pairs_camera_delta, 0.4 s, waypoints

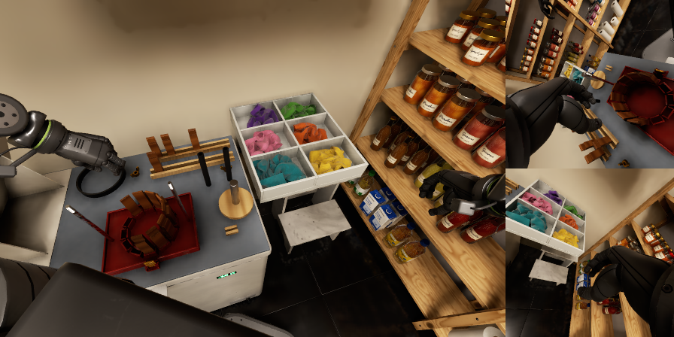R 367 70 472, -1 61 79, 13 -78 61, 26, tips 13 20 105, 19 59 105, 5 59 105, -8 34 56, -18 32 50. L -339 2 532, -13 39 91, -99 -6 -11, 27, tips 12 -19 105, 20 -59 106, 5 -59 105, -8 -33 56, -18 -33 50. Base. Head 17 52. Camera 719, 0 -61 -79

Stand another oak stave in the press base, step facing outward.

R: position x=+0 y=-1 z=+1 grip=+1 thumb thumb_x=+0 thumb_y=+0 thumb_z=+0 index index_x=+0 index_y=+0 index_z=+0 middle middle_x=+0 middle_y=-1 middle_z=+0 ring ring_x=+0 ring_y=+0 ring_z=+0 little little_x=+0 little_y=+0 little_z=+0 | L: position x=-12 y=-80 z=+43 rotation rx=+5.7 ry=-16.5 rz=-20.2 grip=+1 thumb thumb_x=+0 thumb_y=+0 thumb_z=+0 index index_x=+0 index_y=+0 index_z=+0 middle middle_x=+0 middle_y=+0 middle_z=+0 ring ring_x=+0 ring_y=+0 ring_z=+0 little little_x=+0 little_y=+0 little_z=+0 | base forward=+0 left=+0 turn_left=+0.0 | head pan=-0.1 tilt=+0.0
